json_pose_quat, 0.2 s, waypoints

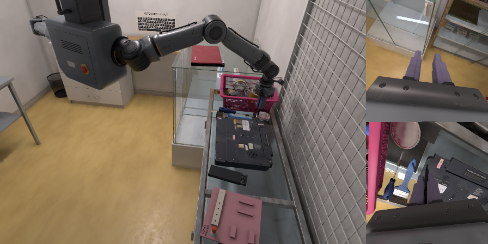R 451 -723 1087, 0 0 -100, -53 -85 0, 9. L 477 259 1164, 43 -61 -67, -82 -57 0, 26. Base. Camera -663 -917 1758, 68 42 -60, 53 -84 2
{"right": {"position": [0.451, -0.723, 1.087], "rotation": [0.001, -0.962, 0.274, -0.001], "gripper": 0.009}, "left": {"position": [0.477, 0.259, 1.164], "rotation": [0.188, 0.809, -0.422, 0.362], "gripper": 0.026}, "base": [0.000, 0.000, 0.000]}

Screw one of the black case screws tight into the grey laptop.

{"right": {"position": [0.452, -0.724, 1.086], "gripper": 0.000}, "left": {"position": [0.478, 0.258, 1.164], "rotation": [0.192, 0.809, -0.423, 0.361]}}
